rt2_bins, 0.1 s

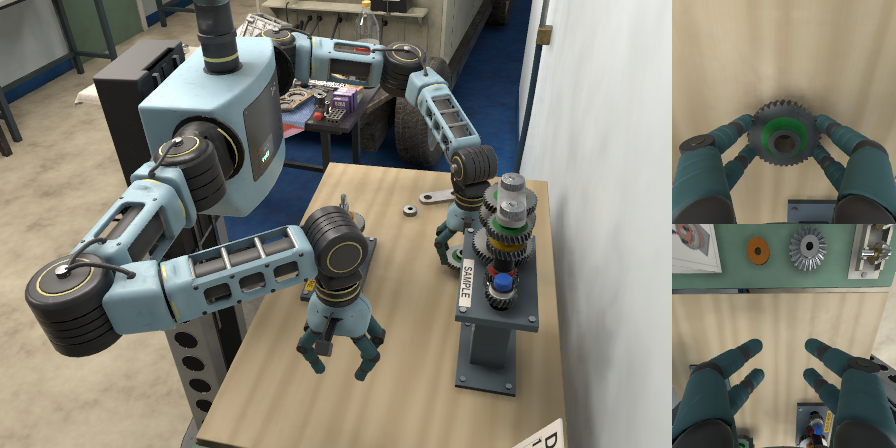R 320 -385 167, 0 0 -100, -100 5 0, 43, tips 19 -30 131, 19 29 131, -19 30 131, -19 -30 131. L 495 31 38, 0 0 -100, 100 -4 0, 61, tips 19 39 130, 19 -38 131, -19 -38 131, -19 39 131. Base. Camera 450 -926 828, -18 78 -60, 98 19 -5

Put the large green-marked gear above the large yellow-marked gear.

0 128 128 128 128 128 128 157 128 128 128 128 128 128 128 128 128 128 128 128 115 128 141 128 128 128 149 128 128 128 128 128 128 128 128 127 128 128 128 128 128 128
